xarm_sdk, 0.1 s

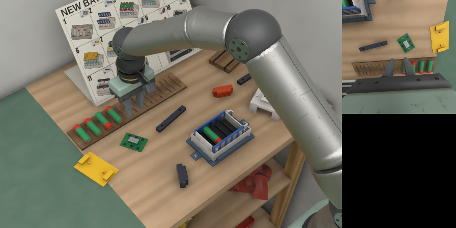R 634 112 99, 0 0 -100, -2 100 0, 26. Base. Camera -104 582 1065, 51 -41 -75, -63 -78 0
arm.set_servo_cartesian([633.7, 112.0, 99.4, -179.8, -0.2, -179.1])
arm.set_gripper_position(201)
base.move(0.0, 0.0, 0.0)

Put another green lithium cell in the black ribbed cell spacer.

arm.set_servo_cartesian([675.6, 144.8, 97.4, -179.9, 0.1, -179.1])
